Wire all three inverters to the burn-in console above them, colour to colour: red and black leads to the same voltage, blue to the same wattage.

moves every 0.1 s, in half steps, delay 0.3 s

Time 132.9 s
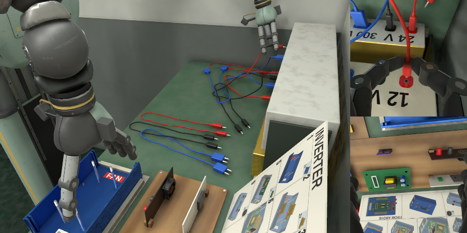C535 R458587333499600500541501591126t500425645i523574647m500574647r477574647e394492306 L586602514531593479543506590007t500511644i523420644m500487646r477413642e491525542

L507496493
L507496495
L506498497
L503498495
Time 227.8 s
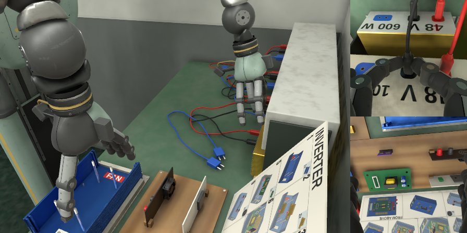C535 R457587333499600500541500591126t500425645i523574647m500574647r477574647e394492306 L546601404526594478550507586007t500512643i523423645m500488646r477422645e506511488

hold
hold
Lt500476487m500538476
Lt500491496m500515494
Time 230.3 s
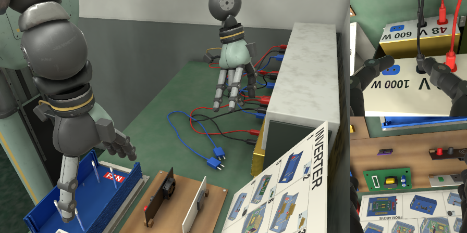C535 R457587333499600500541500591126t500425645i523574647m500574647r477574647e393492306 L535594405521594472570506571036t500527645i523399630m500474647r477398629e505506496

L466530501500534502500
L465546499500534502500
L468568501500532500500
L468584501500530500500e505538491
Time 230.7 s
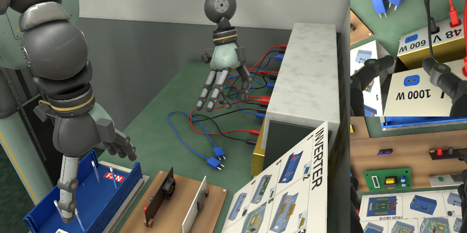C535 R457587333499600500541500591126t500425645i523574647m500574647r477574647e393492306 L528598405512594467586507551036t500527645i523399630m500474647r477398629e505508499

L470586500500530500500e504538487
L474576500498526500500e504536487
L480558501498520500500e502536488
L486542502500514500500e502526488
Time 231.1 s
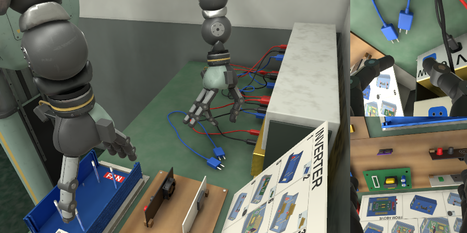C535 R457587333499600500541500591126t500425645i523574647m500574647r477574647e393492306 L521615405504594466595507529036t500527645i523399630m500474647r477398629e506516497

L492522501500508500500
L496506501
hold
hold
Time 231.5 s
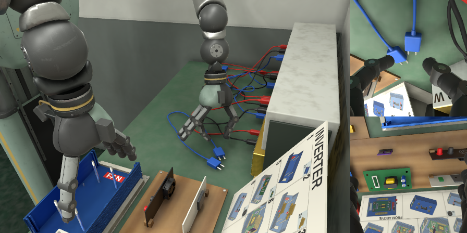C535 R457587333499600500541500591126t500425645i523574647m500574647r477574647e393492306 L518625405500594465598507518036t500527645i523399630m500474647r477398629e507521495

L500514502
L502530502500502498500
L502538502
L500534502
L498530502
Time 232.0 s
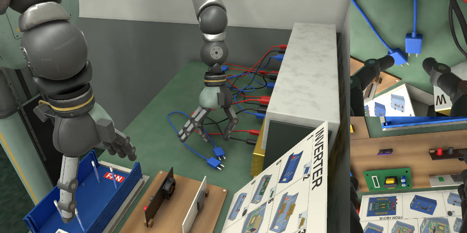C535 R457587333499600500541500591126t500425645i523574647m500574647r477574647e393492306 L518627405500594465598507518036t500527645i523399630m500474647r477398629e507523495

L498522502
hold
L498502502
hold
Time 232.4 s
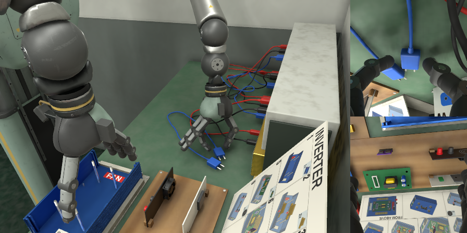C535 R457587333499600500541500591126t500425645i523574647m500574647r477574647e393492306 L519634405500594465598506517036t500527645i523399630m500474647r477398629e506527493

hold
Lt500497500m500503500
L498498502t500495500m500505500
hold
Lt500495500m500505500
Lt500495500m500505500
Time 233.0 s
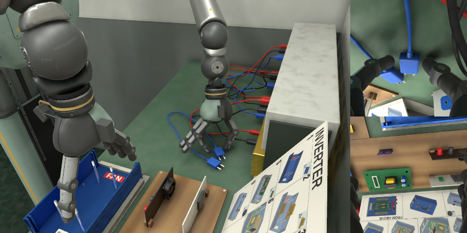C535 R457587333499600500541500591126t500425645i523574647m500574647r477574647e393492306 L519635405500594465598506517032t500525645i523399630m500476647r477398629e506527493

Lt500495500m500505500
Lt500494498m500509497
L498496500500498500500t500480492i500502501m500529486r500503503
L496488503500494500500t500468483i500505504m500545471r500506505
L496476503500488500500t500465480i500507506m500548466r500506505
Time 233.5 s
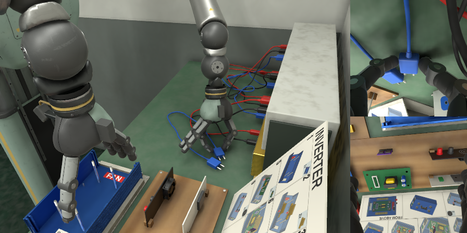C535 R457587333499600500541500591126t500425645i523574647m500574647r477574647e393492306 L519635405500594465598506517023t500521645i523399630m500480647r477398629e506527493

L498468502500480500500i500506504r500506505
L500468502500476500500i500504503r500506505
L502476498498472500500i500503502r500506505e501490496
L501486494500468500500i500505503r500506504
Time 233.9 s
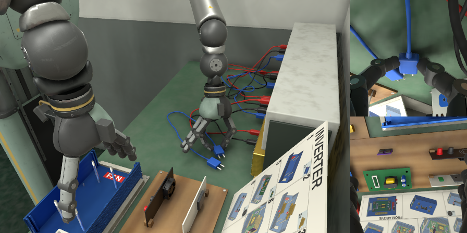C535 R457587333499600500541500591126t500425645i523574647m500574647r477574647e393492306 L518632405502594465597506523019t500519644i523406637m500482646r477403634e506526495

L501494492500466500500i500503502
L503496490500466500500i500503502
L503500492500466500500i500503502
L503498490500464500500
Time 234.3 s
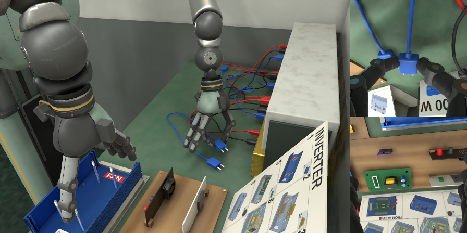C535 R457587333499600500541500591126t500425645i523574647m500574647r477574647e393492306 L519628404510594467589506544019t500518644i523412640m500482646r477411640e507525494

L503498490500466500500i500501500
L504498487500466500500
L505498489500466500500i500501500
L505500489500466498500i500503502
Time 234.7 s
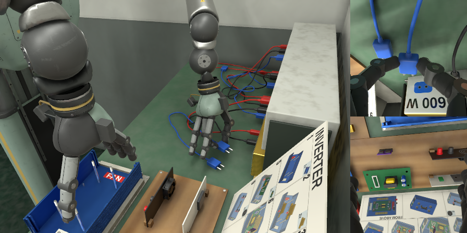C535 R457587333499600500541500591126t500425645i523574647m500574647r477574647e393492306 L520628401518594470575507566019t500518644i523414642m500482646r477415643e506527490

L506500489500470498500i500505502
L509502491500476500500
L518506487500486500500
L527508488i500503501e497502476
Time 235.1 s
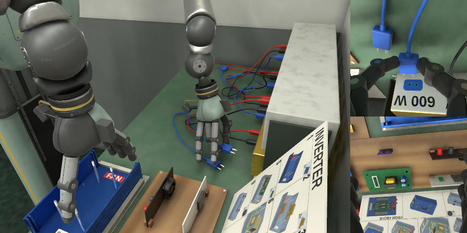C535 R457587333499600500541500591126t500425645i523574647m500574647r477574647e393492306 L522628399525594476556507583019t500518644i523416643m500482646r477415643e506529483

L519506493
hold
hold
hold
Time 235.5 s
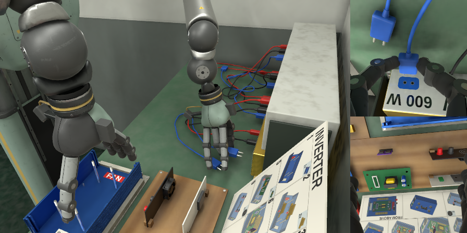C535 R457587333499600500541500591126t500425645i523574647m500574647r477574647e393492306 L526629396527594478548506587019t500518644i523421644m500482646r477415643e505529479

L509498495500498500500
L523498489500496500500
L521498489
L513498494
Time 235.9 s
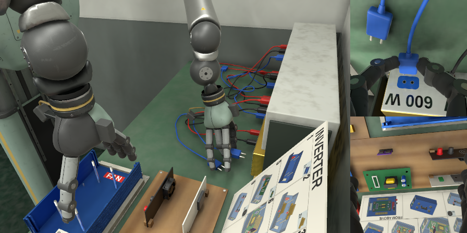C535 R457587333499600500541500591126t500425645i523574647m500574647r477574647e393492306 L527630396527594478548506587019t500518644i523422645m500482646r477415643e505530479

L510496499
L508496499
L506498499
L504500499
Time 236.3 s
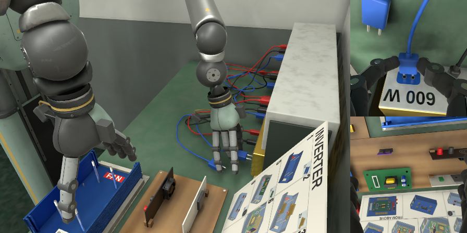C535 R457587332499600500541500591126t500425645i523574647m500574647r477574647e393492306 L531630393528594479547506588019t500518644i523422645m500482646r477415643e505530476

hold
hold
L510498499
L518500495
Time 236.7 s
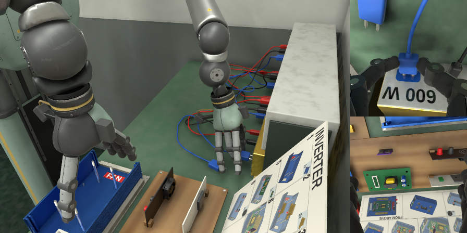C535 R457587333499600500541500591126t500425645i523574647m500574647r477574647e393492306 L532630393528594479547506588019t500518644i523422645m500482646r477415643e505530476

L523500493
L527500492
L525498494
hold
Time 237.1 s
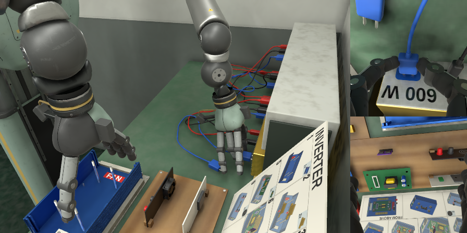C535 R457587333499600500541500591126t500425645i523574647m500574647r477574647e393492306 L534630392527594479547506588019t500518644i523422645m500482646r477415643e504531474

L516500498
hold
L514500498
L502500502
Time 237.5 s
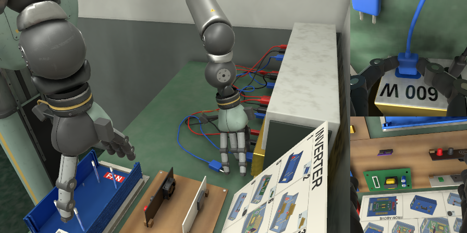C535 R457587333499600500541500591126t500425645i523574647m500574647r477574647e394492306 L535630392527594479547506588019t500518644i523422645m500482646r477415643e504531474

L493498505
L493498505
hold
hold
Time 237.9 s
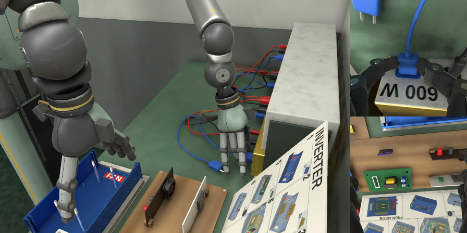C535 R458587332499600500541500591126t500425645i523574647m500574647r477574647e394492306 L535630392528594479547506588019t500518644i523422645m500482646r477415643e504531474

L494498503t500475488m500539478r500497498
Lt500491497m500515495r500499499
Lt500501500m500500501r500499500
Lm500499500
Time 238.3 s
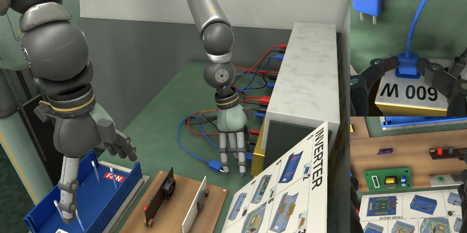C535 R458587332499600500541500591126t500425645i523574647m500574647r477574647e393492306 L535630392528594478547506588019t500518644i523422645m500482646r477415643e505531475

Lr500498499
Lt500500499m500500499
Lt500502499i500497499m500498499r500498499
Lt500506500i500490495m500495500r500493495
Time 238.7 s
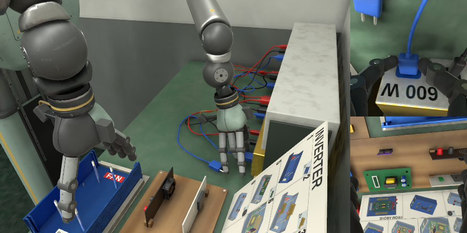C535 R457587333499600500541500591126t500425645i523574647m500574647r477574647e393492306 L534629392528594479547506588024t500521644i523422645m500479647r477415643e504531475

Lt500507501i500486492m500495500r500489493
Lt500505501i500486492m500497500r500492494
L498494502t500502501i500487491m500499500r500489491
L491478505i500489492r500492493
L481462509r500492494
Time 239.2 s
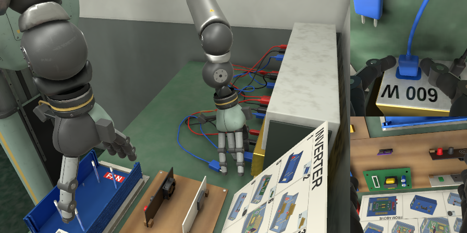C535 R457587333499600500541500591126t500425645i523574647m500574647r477574647e393492306 L534630392528594479547506588033t500526644i523412639m500475646r477409639e504531475

L467462507500508500500i500495496e504474512
L454474503500516500500e504476512
L447490498500524500500
L445502494500530500500
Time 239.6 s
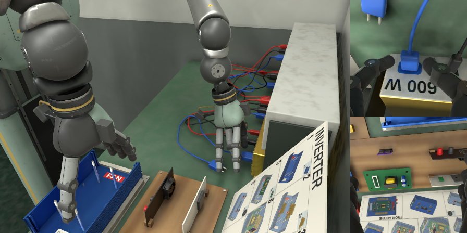C535 R457587333499600500541500591126t500425645i523574647m500574647r477574647e393492306 L531625393528594478547506588035t500527645i523399630m500475646r477399630e505527477

L447506494500530500500
L453506495500524502500
L461506496500520502500
L473504498498514500500
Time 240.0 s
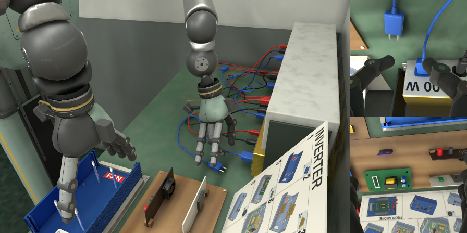C535 R457587333499600500541500591126t500425645i523574647m500574647r477574647e393492306 L520623391523594474563506577035t500527645i523398629m500475646r477398629e506525479

L484502500498508500500
hold
hold
hold
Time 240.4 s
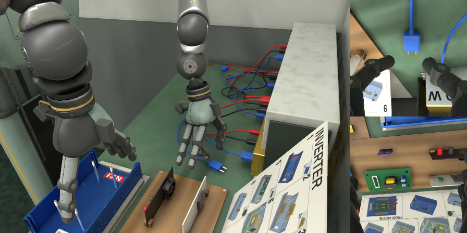C535 R457587333499600500541500591126t500425645i523574647m500574647r477574647e393492306 L513624390519594470573507568035t500527645i523398629m500475646r477398629e506526480

L501514504500492500500
L503530504502486500500
L503538504502490500500
L500536502500496500500
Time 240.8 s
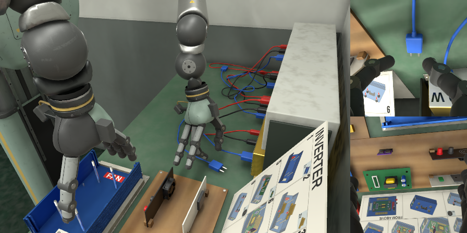C535 R457587333499600500541500591126t500425645i523574647m500574647r477574647e393492306 L513626390519594471572507569035t500527645i523398629m500475646r477398629e506527479

L498532502
L498520502
L498510502
hold
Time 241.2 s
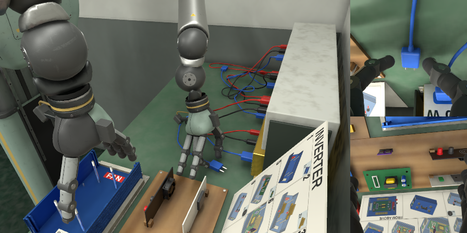C535 R457587332499600500541500591126t500425645i523574647m500574647r477574647e393492306 L513634390520594473568506573035t500527645i523398629m500475646r477398629e505532477

hold
Lt500501500
Lt500499500m500501500
L498498502t500495500m500504500
hold
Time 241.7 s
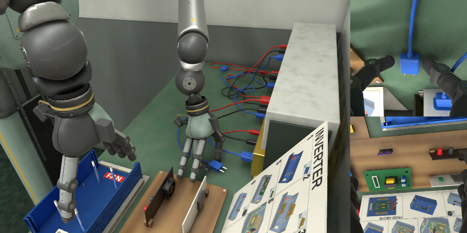C535 R457587333499600500541500591126t500425645i523574647m500574647r477574647e393492306 L513635390521594473568506573035t500527645i523398629m500475646r477398629e505533477

Lm500504500
Lt500495500m500504500
Lt500495500m500504500
Lt500495500m500504500
Lt500494498m500510497r500501501
